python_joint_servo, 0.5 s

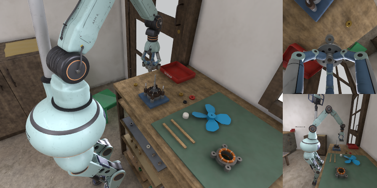R joints -16 28 103 -4 42 -85, 463 135 126, 0 -1 -100, -24 97 -1, 20, tips 0 -19 132, 15 8 131, -16 9 131. Torso joints 282. Base. Camera -101 -642 666, 42 65 -63, 85 -53 1
arm.servo_j([-0.279, 0.493, 1.799, -0.065, 0.728, -1.490])
arm.gripper.move(0.020)
arm.move_thumb(0.000, -0.019, 0.132)
arm.move_index(0.015, 0.008, 0.131)
arm.move_middle(-0.016, 0.009, 0.131)
torso.move(0.282)
base.move(0.000, 0.000, 0.000)

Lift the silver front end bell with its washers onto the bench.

arm.servo_j([-0.273, 0.639, 1.812, -0.075, 0.563, -1.482])
arm.gripper.move(0.005)
arm.move_thumb(0.000, -0.011, 0.127)
arm.move_index(0.006, 0.002, 0.124)
arm.move_middle(-0.006, 0.001, 0.123)
